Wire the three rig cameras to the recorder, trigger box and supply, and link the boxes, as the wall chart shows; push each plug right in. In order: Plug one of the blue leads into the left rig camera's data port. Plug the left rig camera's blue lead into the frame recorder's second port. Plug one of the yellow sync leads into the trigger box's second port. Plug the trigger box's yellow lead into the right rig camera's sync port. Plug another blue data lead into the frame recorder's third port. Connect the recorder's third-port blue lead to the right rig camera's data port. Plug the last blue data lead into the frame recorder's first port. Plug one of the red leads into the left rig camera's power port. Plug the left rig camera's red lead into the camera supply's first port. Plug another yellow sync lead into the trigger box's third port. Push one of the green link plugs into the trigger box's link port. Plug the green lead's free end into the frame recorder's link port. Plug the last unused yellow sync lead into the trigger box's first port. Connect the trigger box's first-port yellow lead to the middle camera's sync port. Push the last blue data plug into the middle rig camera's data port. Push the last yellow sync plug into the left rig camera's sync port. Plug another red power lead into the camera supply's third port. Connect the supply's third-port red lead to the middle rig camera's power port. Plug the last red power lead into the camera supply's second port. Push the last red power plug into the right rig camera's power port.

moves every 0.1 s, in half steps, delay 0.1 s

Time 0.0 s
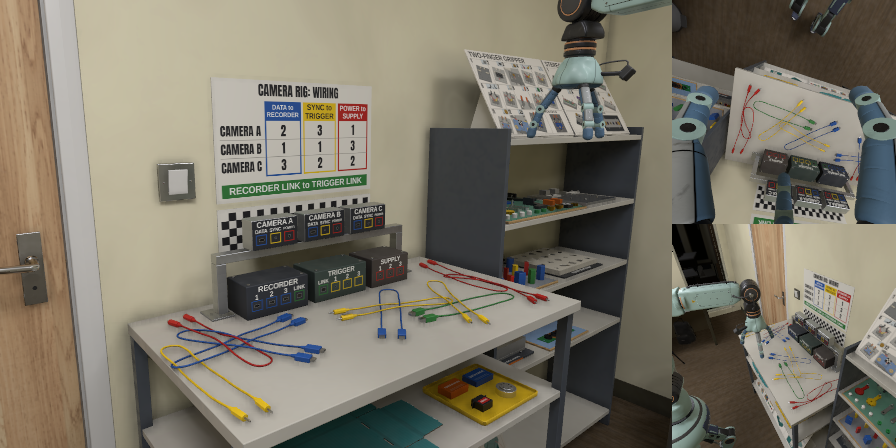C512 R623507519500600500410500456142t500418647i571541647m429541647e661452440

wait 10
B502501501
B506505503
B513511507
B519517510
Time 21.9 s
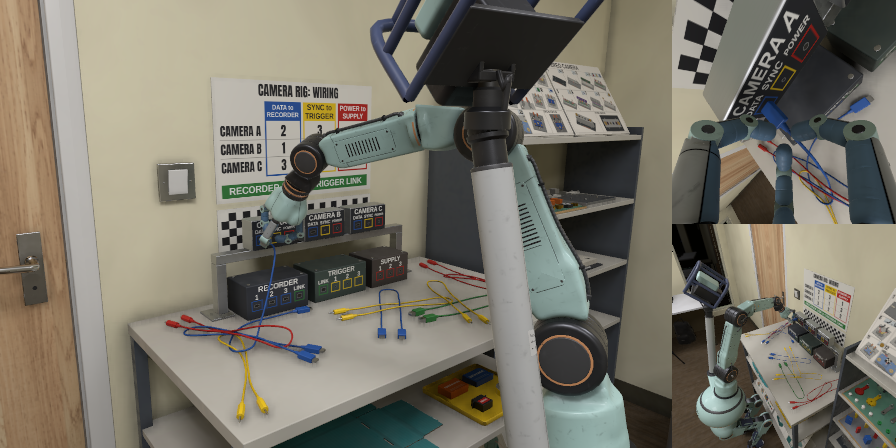C512 R462568531458580543555560442018t500482633i515508632m485509633e566507465

R503482495
hold
R500500500
hold
hold
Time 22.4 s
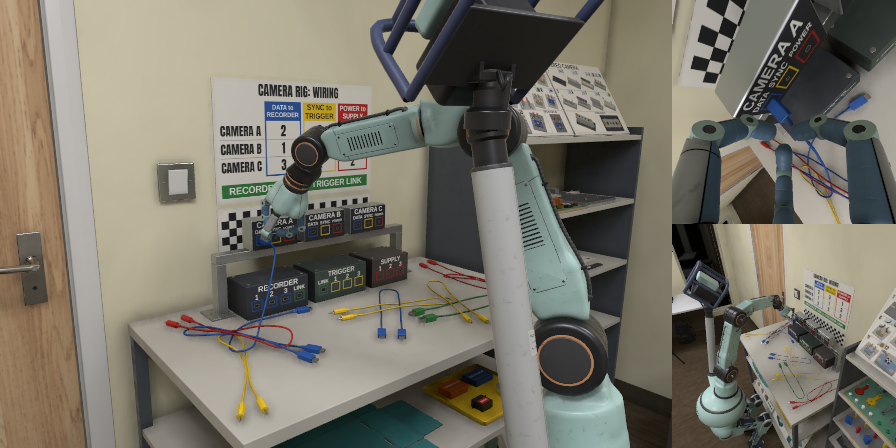C512 R462565531458580543555560442019t500483633i515508632m485509633e567506465

hold
R507498492
R516496484500502500500
R530504480499510497500
R541518484498520496500
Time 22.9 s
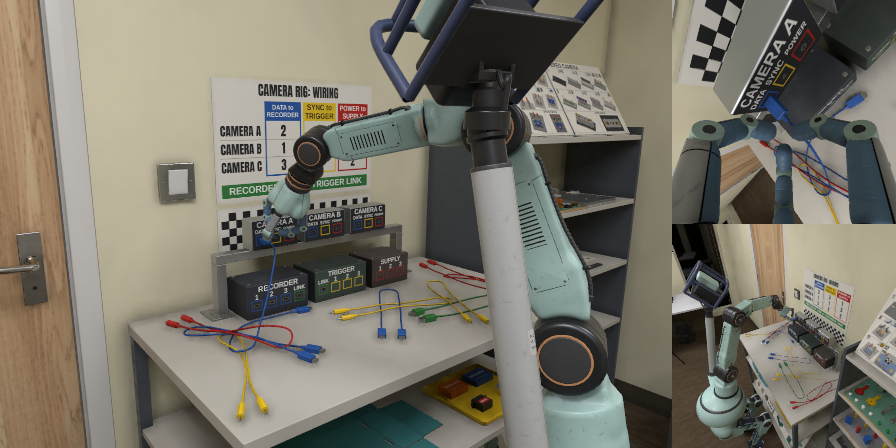C512 R464565529458580544554561442019t500483633i515508632m485509633e569505464

R547546499498534496500
R547574515498546495500t500506500i496498501m504497500
R539594520500554496500
R533600519505554498500t500506500i496498500m505497500
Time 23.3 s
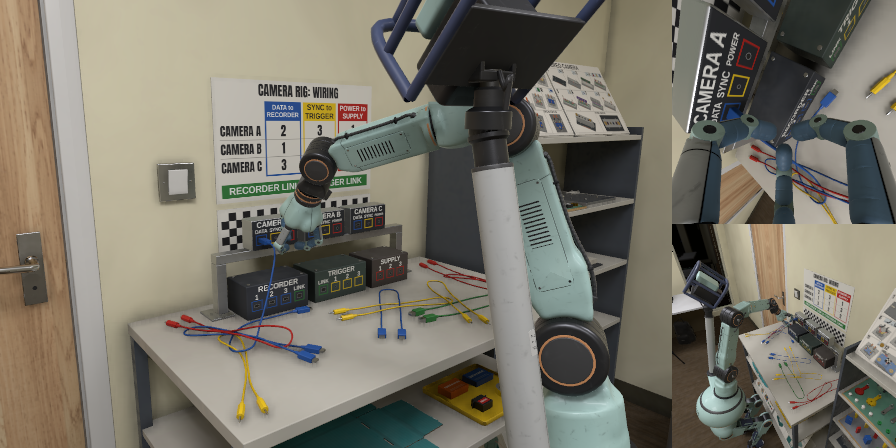C512 R473572528469581550544559432018t500483633i515508632m485509633e571505463

R528602516510550503500t500505500i495497500m505498500
R522598515511542504500t500505500i495497500m505498500
R509580517510530503500t500505500i495497500m505497500
R499560518507518504500t500504499i495497499m505497499
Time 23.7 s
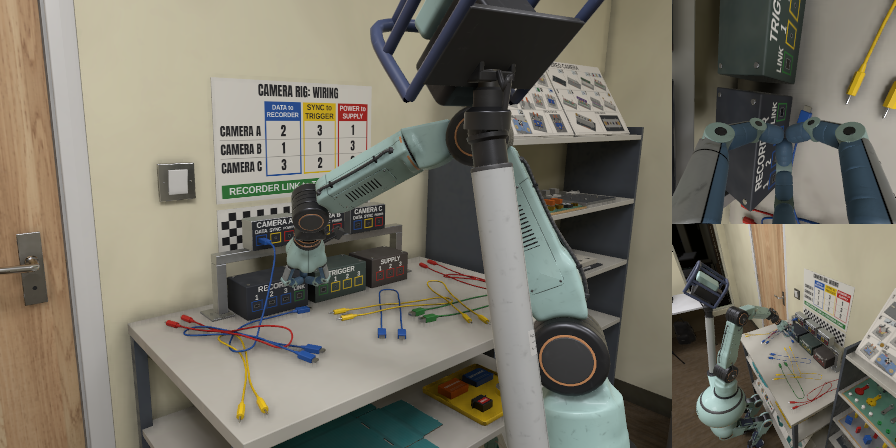C512 R481596533492578562512563423003t500492633i509505633m492505633e560509466

R495538513t500503498i497498498m503498498
R495520509t500504497i495497496m504497496
R497510505
Rm504497497
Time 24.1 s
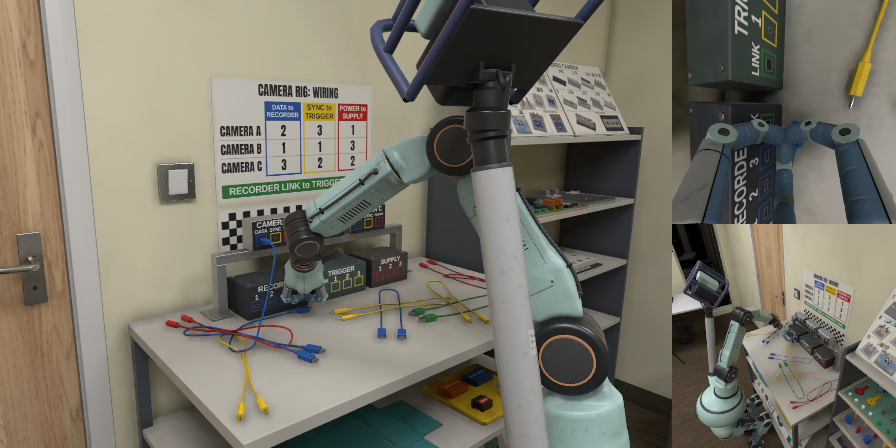C512 R480605536495576565505565425000t500493634i507504634m493504634e554513469

hold
R500498500
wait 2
R497506501
R496514502
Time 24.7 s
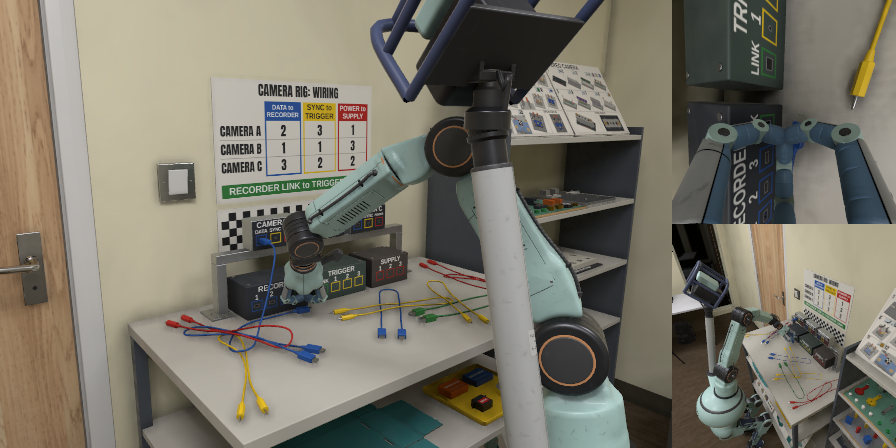C512 R480606536495576565505565425000t500493634i507504634m493504633e554513469

R496520502
R496522502
R497518501
R497510501
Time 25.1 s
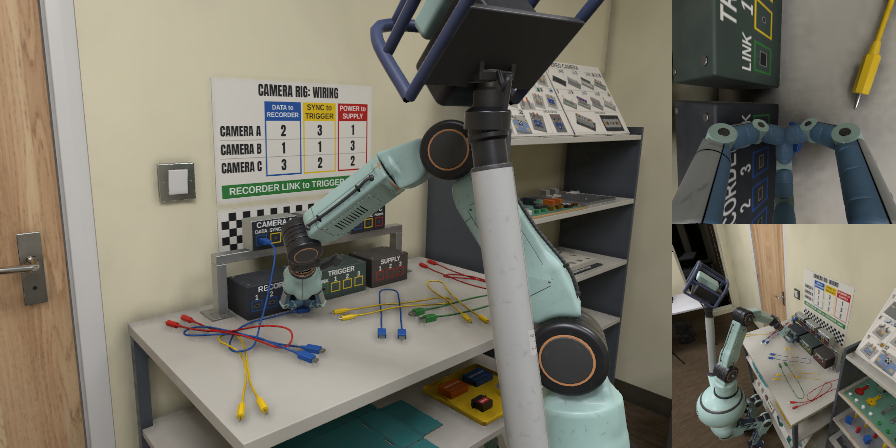C512 R480609536495576565505565425000t500493634i507504634m493504633e552515470

R500506500
hold
hold
R503504495500498500500
R509504489500492500500t500503498i496499498m503499498
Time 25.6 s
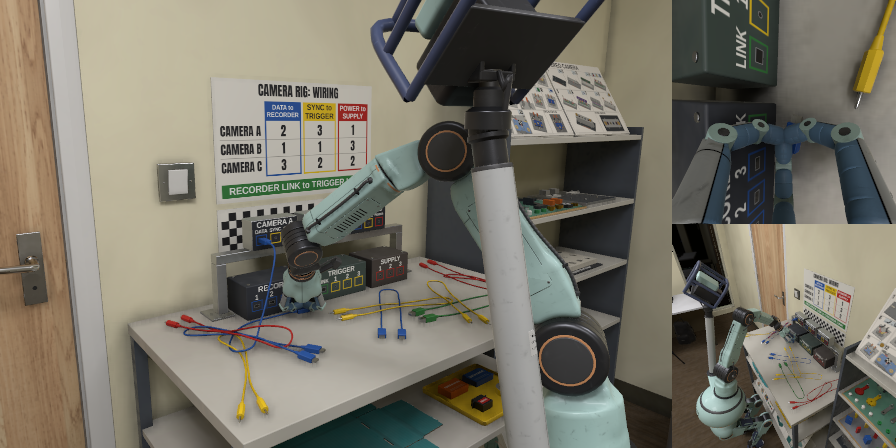C512 R479610537495576565505565425000t500493633i507503633m493503633e551515470

R515504481500484500500
R522504473500476500500
R523504467498468499500
R521502466497460498500
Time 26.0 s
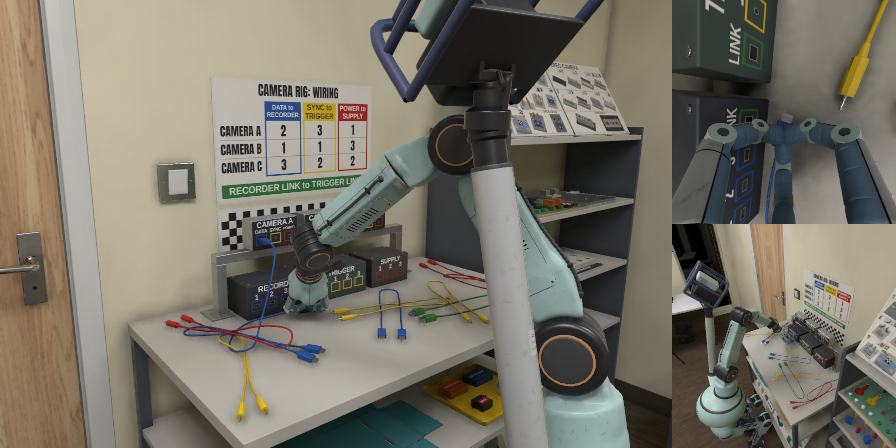C512 R481611534489575565511566425000t500493633i507504633m493503632e556512468

R520500468497456498500m503499498
R518500469497456498500
R519500467497456498500
R517500466497458498500i497499498
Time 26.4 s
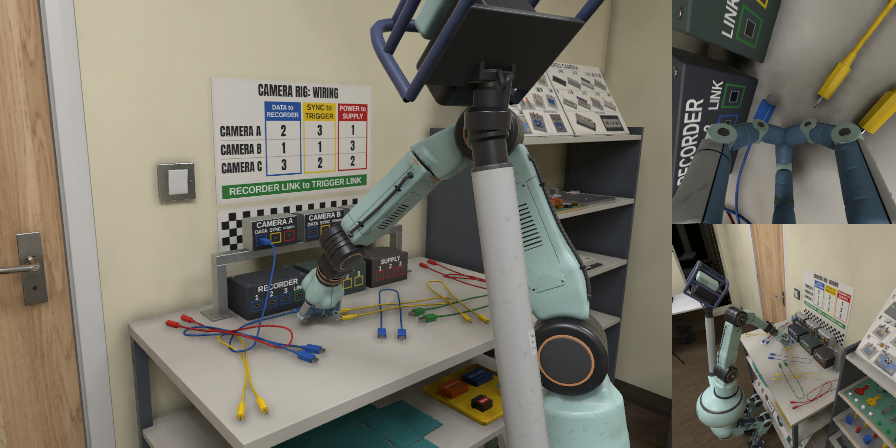C512 R485611526472577558534564431000t500493633i506504633m493504633e567506465

R512500475497468498500
R507500483497478498500
R505502491498488499500t500502498
hold
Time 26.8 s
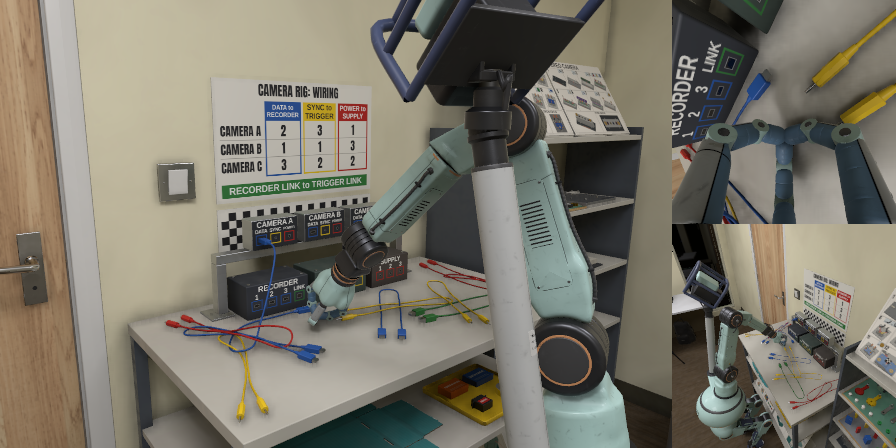C512 R488611519458579546553562442000t500493633i507504633m493504633e574504462

hold
hold
R500492500500502500500t500501498i498499498m502499498
R498484499500506500500t500496499i503502499m498502499
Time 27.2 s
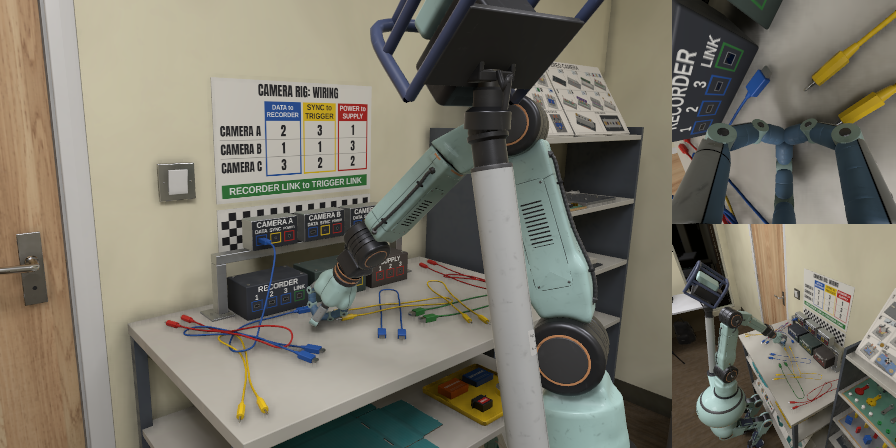C512 R488611519457579545555562443000t500493633i507504633m493504633e574503462

R496476495497518501500t500491500i507505500m493505500
R494470490494532499500t500490500i508506500m492505500
R493470484492546498500i506504500
R490474481493556501500
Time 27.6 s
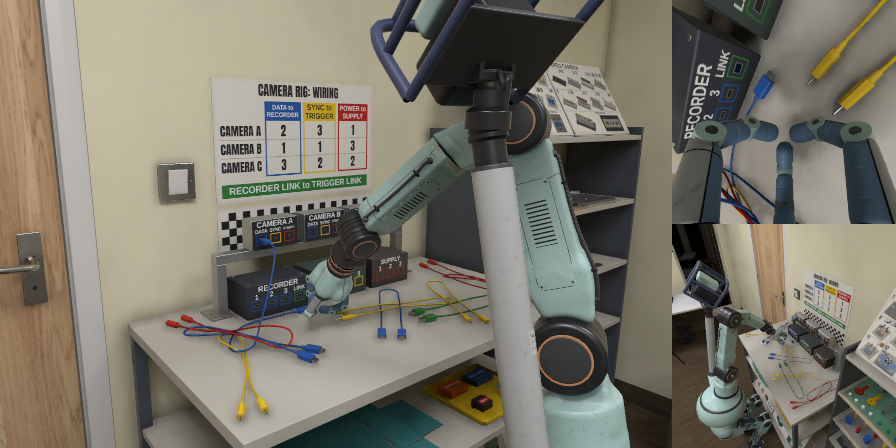C512 R488606518464580548546560435013t500485633i512508632m488508632e575503461

R489474480493560501500i501500500
R488474481494560499500
R487482479497560498500t500501500i500499500m500499500
R484490475497562498500
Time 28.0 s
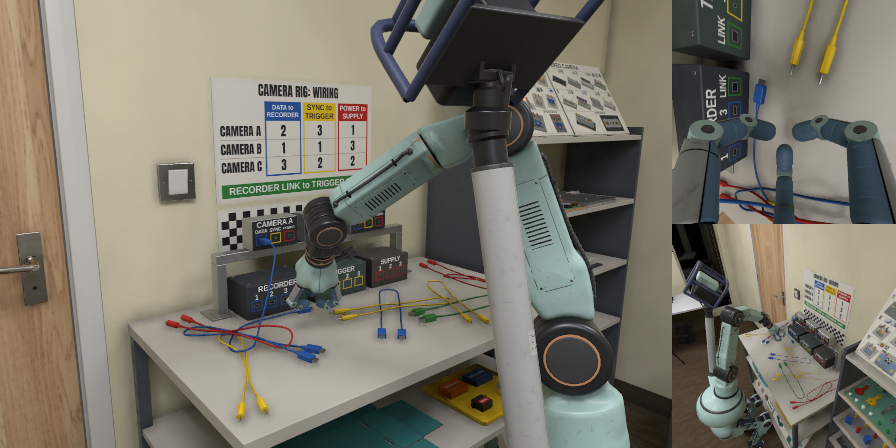C512 R486600513490583555509556418020t500482632i515509632m485509632e569505461

R484500472498560496500
R485506473500556496500
R489506480500544496500
R492506486499530497500
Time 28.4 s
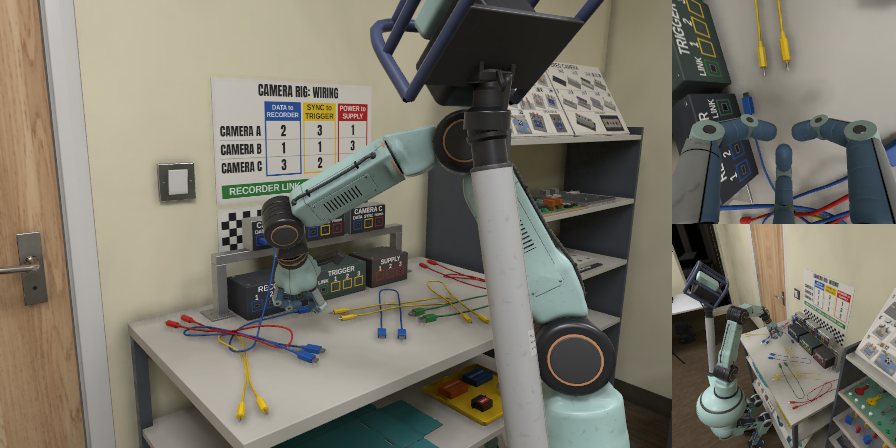C512 R484599508513583554478556420018t500483632i515509632m485508632e555511462

R495504493501514498500
hold
R500500500500500500500
hold
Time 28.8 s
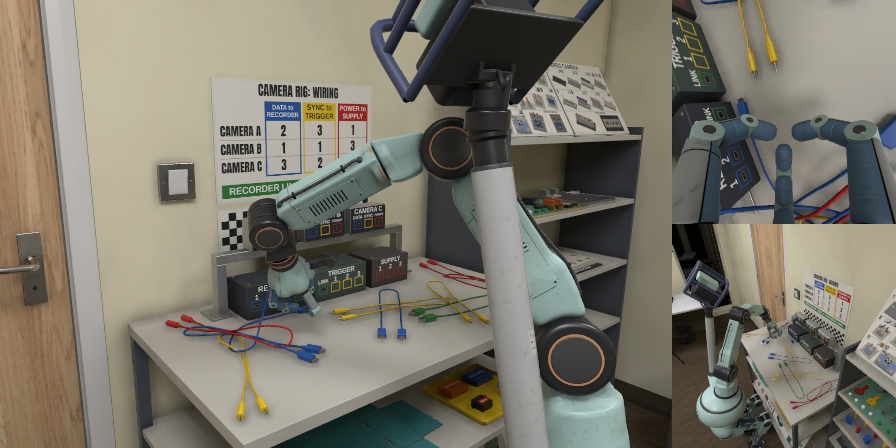C512 R483600505522583552468556424018t500483632i515509632m485508632e549514462

R501500503t500494500i505503500m494503500
R502502513503498499500t500491500i508504500m492505500
R503504527505494498500t500492500
R505508549508488498500
R506510563511486497500
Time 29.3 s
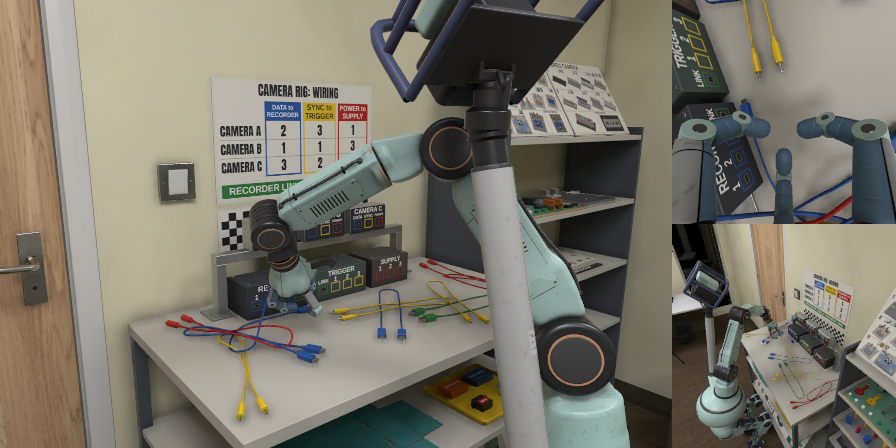C512 R483601509521582554469558424033t500475633i521512632m479512632e549514463

R506510570512484495500
R504512569512484495500
R499514562511486497500
R492514551508490498500
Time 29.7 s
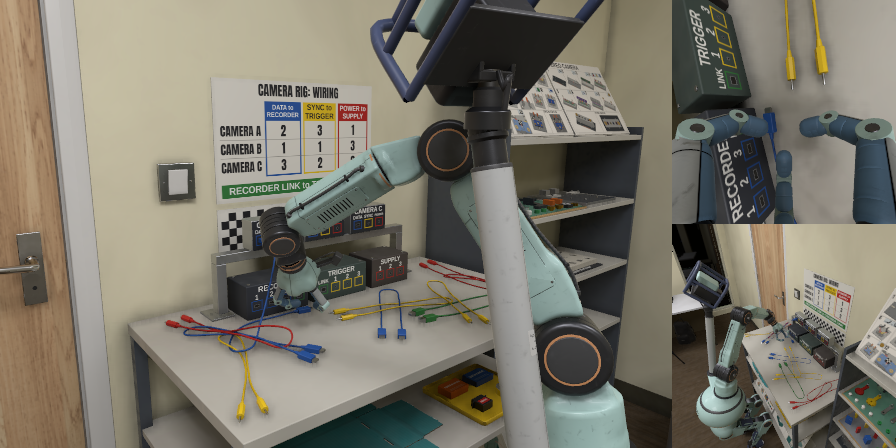C512 R484603522518577561478564426037t500473632i523513632m477513632e549515466

R486514540507494499500
R482514531504496500500
R484510523
R489508515
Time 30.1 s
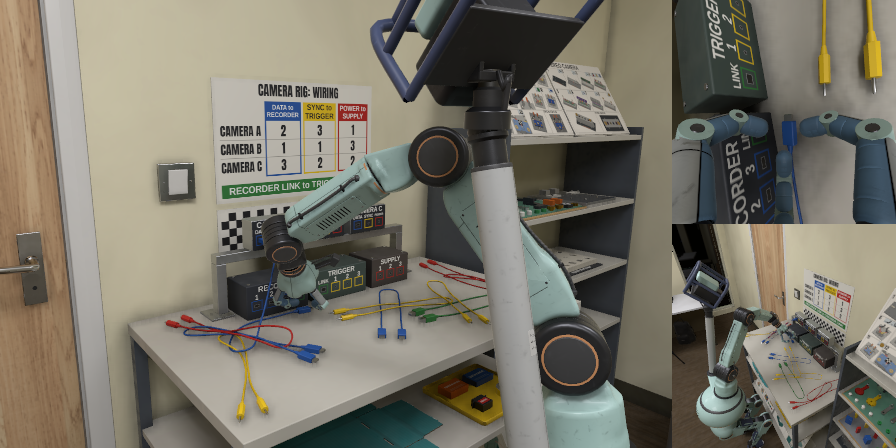C512 R482606532515573566484568428037t500473632i523513632m477513632e546518469

R494504506
hold
R500500500
hold
hold
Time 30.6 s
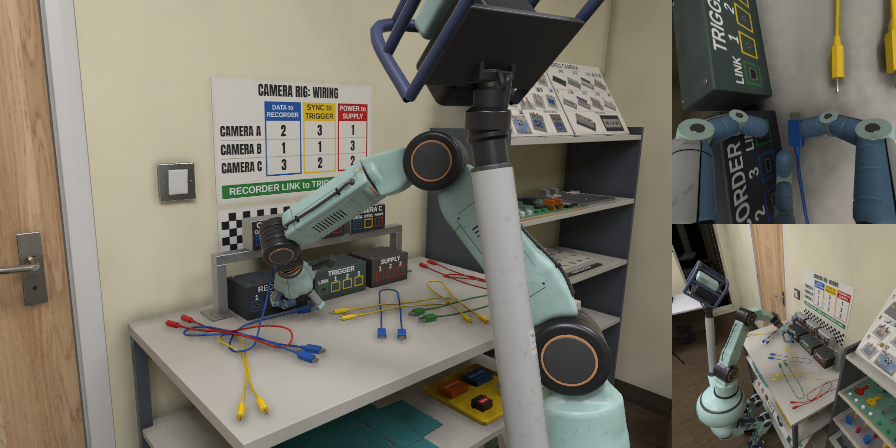C512 R480607535515573567484568428037t500473632i523513632m477513632e545519470

R498506503
R497512505500498500500
R498516503
R500518500
R505514496497500501500
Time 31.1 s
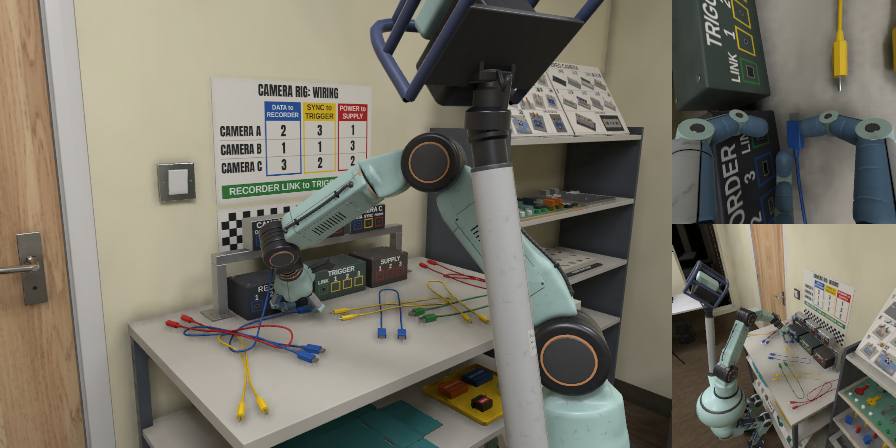C512 R480609536514573567485568428037t500473632i523513632m477513632e544520470

R509508492495500502500
R515504486490500501500m500500501
R519504479487500502500
R519504474486500504500
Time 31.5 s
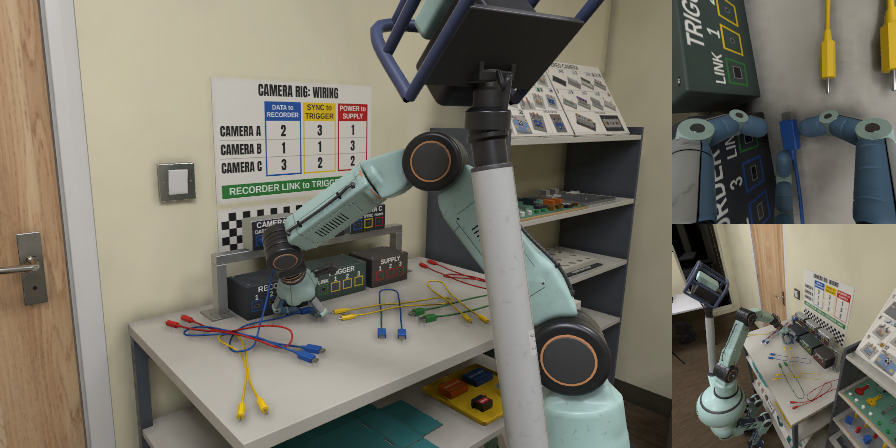C512 R482611534514576564484565426037t500473632i523513632m477513632e545519470

R523502472489500503500
R524502470492500502500i500501501
R523502467m500501500
R522502464496500500500i500502501
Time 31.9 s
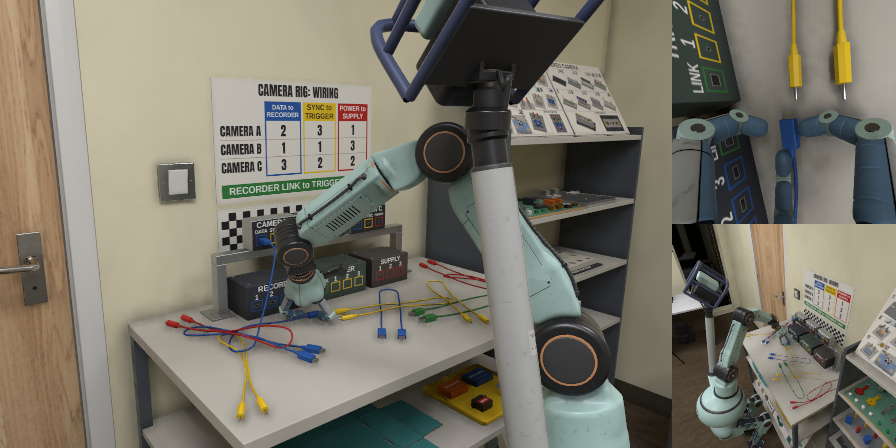C512 R487612527511581558483559421036t500473632i523512632m477513633e550515468

R522502464i501502501
R522502469
R518502476497500501500
R511502485i502503501m500502500
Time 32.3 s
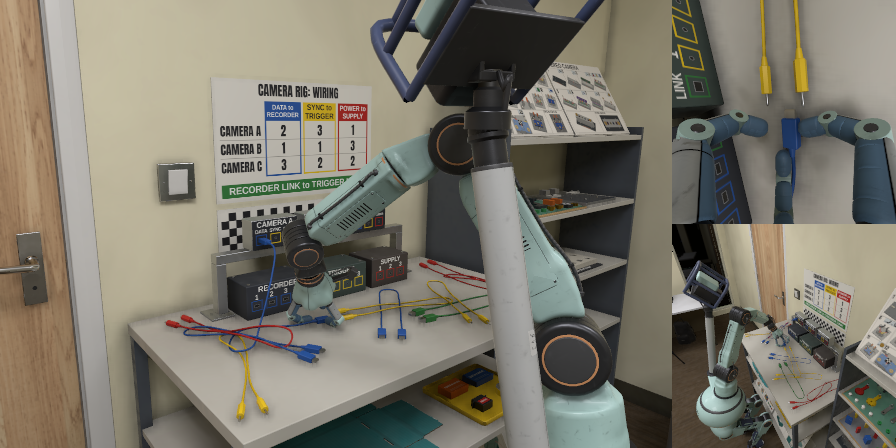C512 R491612521511582556483557420036t500473632i522512632m477513633e555512466

hold
hold
hold
R497496501500502500500i502503501
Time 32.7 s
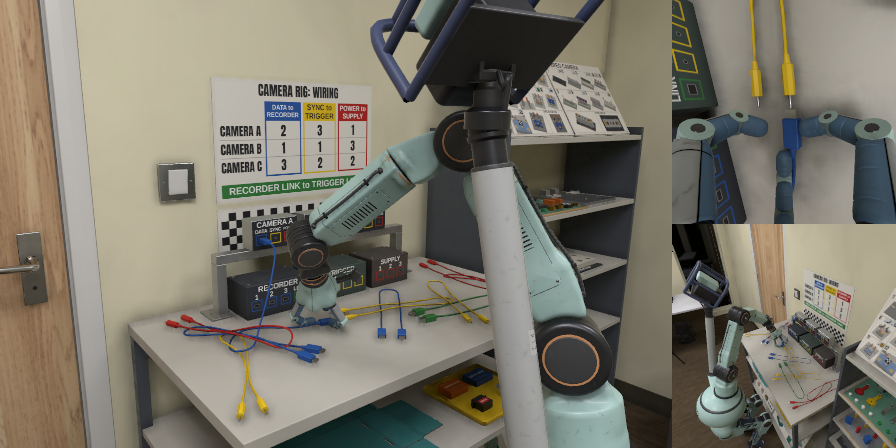C512 R493612518511583555483556419036t500473632i522512632m477513632e556511465

R497490501500504500500
R497486498500516500500
R498486496499532502500t500505500i495496500m504497500
R493490496499546502500i491494500
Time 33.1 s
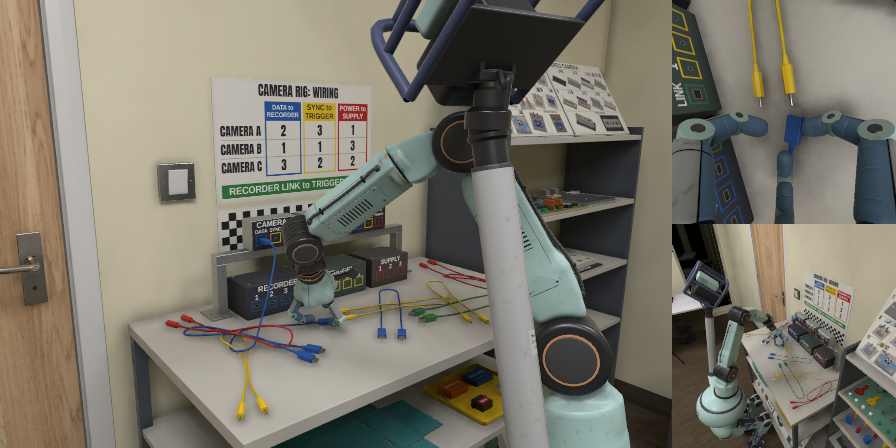C512 R492610518516583554475556421038t500474632i524515633m477514632e555511465

R490494497501554503500t500504500i496496499m504497500
R491498495500558500500t500503500i495497499m504497500
R492498493500558500500m504497500
R491498495498558499500t500503500
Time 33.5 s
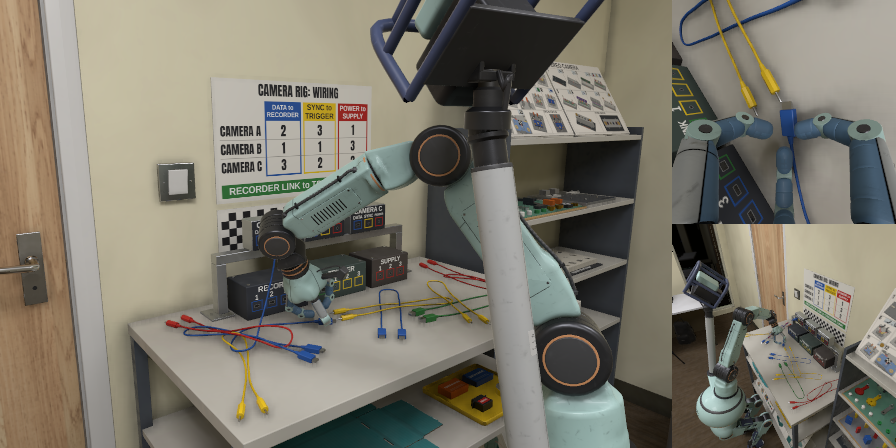C512 R491609516532583545449555434026t500479633i518510633m482511633e547517467

R493498496499556497500t500501500i500499500m500499500
R495498497499544497500t500503498i495497497m505497497
R497500498499528497500t500502500i499500500m501500500
R498500499499514497500t500503498i495497497m505497497
